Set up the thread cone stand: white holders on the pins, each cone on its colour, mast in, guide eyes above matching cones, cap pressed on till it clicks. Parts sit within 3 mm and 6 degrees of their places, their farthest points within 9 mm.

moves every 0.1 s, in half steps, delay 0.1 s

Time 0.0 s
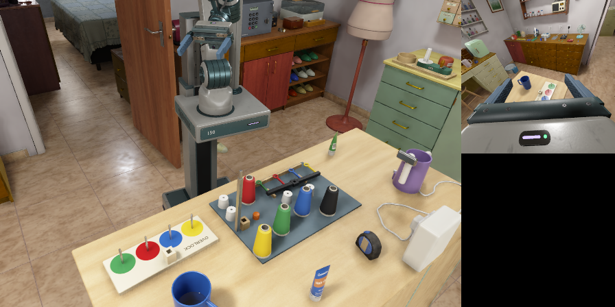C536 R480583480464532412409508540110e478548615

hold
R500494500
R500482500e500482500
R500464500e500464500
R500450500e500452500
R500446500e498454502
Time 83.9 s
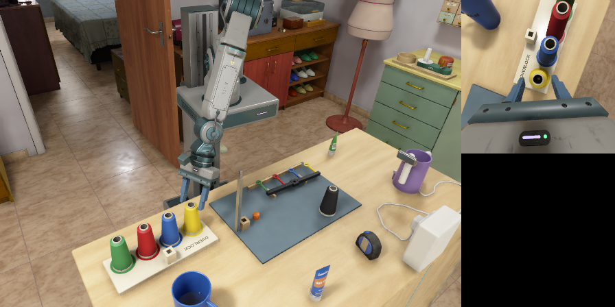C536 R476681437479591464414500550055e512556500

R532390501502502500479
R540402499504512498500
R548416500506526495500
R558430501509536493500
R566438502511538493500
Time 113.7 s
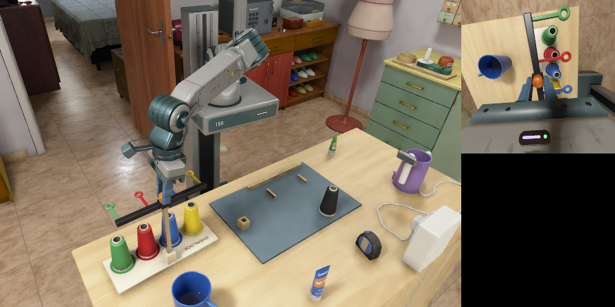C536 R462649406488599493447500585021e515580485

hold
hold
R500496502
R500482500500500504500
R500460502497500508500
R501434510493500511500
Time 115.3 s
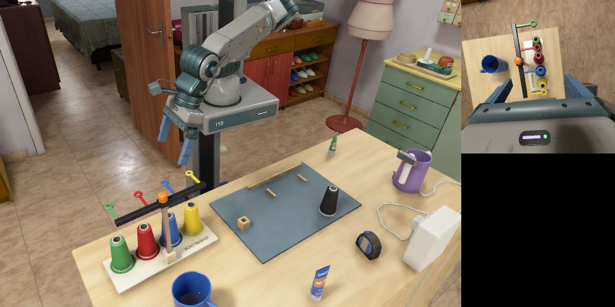C536 R466627427469593479447501585110e537558509

hold
hold
hold
hold
hold
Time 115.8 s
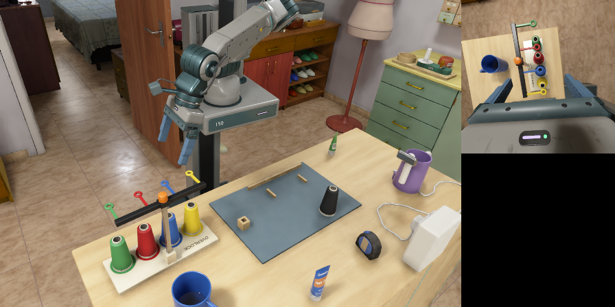C536 R466627427468593480447500585110e537558509

hold
hold
hold
hold
hold
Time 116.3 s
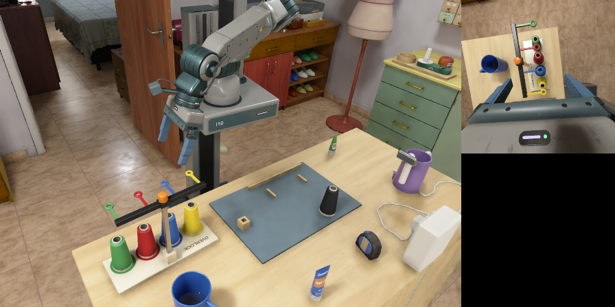C536 R466627427468593480447500585110e537558509

done
